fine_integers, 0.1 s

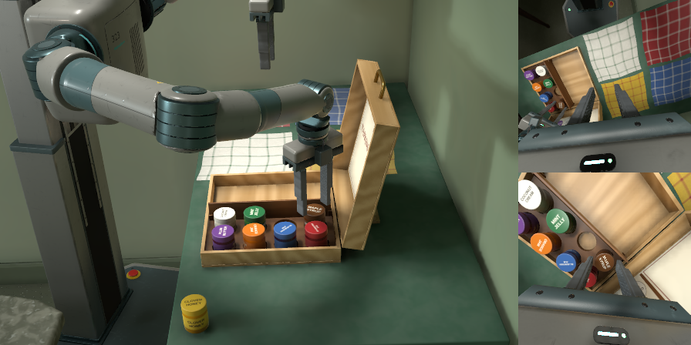R 605 -175 881, 0 0 -100, 67 75 0, 55. L 448 90 1108, 0 -1 -100, -5 100 -1, 47. Base. Camera 829 -1424 1751, -23 82 -52, 97 23 -5
60469,-17481,88128,-11203,-29322,-20,5466,44832,8976,110813,-714,31398,-97,4677,0,0,0

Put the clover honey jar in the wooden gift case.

60465,-17495,88934,-11209,-29317,6,5466,44839,8976,110818,-713,31395,-96,4677,-3,5,2
